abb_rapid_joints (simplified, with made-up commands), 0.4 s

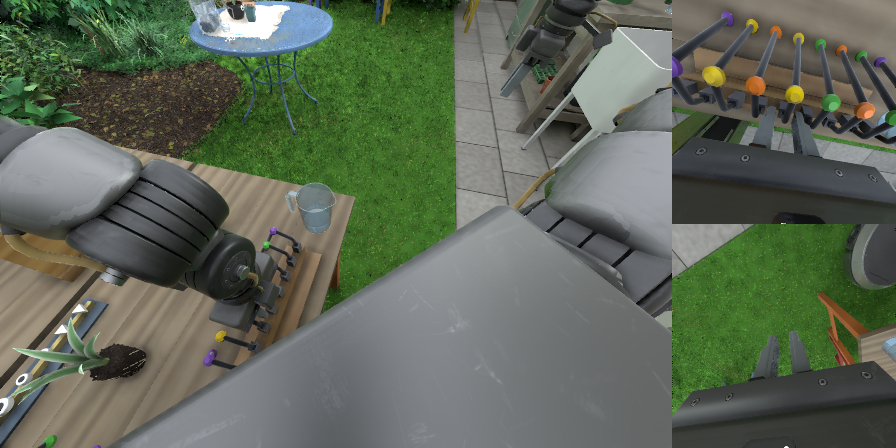R joints -15 130 -18 77 -53 49 -118, 395 -705 262, 12 7 -99, -54 84 0, 16. L joints 120 -8 -109 140 -51 3 97, 266 28 108, -3 -2 -100, 69 -72 0, 24. Torso joints 670. Base. Camera 110 -36 552, 46 -28 -84, -51 -86 0
T_ROB_R: MoveAbsJ [-14.7,129.7,-18.0,76.8,-53.1,49.3,-118.0], v10, fine, tool0;
T_ROB_R: g_MoveTo 16.2;
T_ROB_L: MoveAbsJ [120.1,-7.8,-109.3,139.6,-50.7,3.1,96.9], v10, fine, tool0;
T_ROB_L: g_MoveTo 23.8;
Set_torso [670.2];
Set_base [0.0,0.0,0.0];

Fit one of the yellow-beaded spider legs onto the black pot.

T_ROB_L: MoveAbsJ [120.1,-7.9,-109.3,139.5,-50.7,3.2,96.9], v10, fine, tool0;
T_ROB_L: g_MoveTo 0.0;
Set_base [0.1,0.0,0.0];
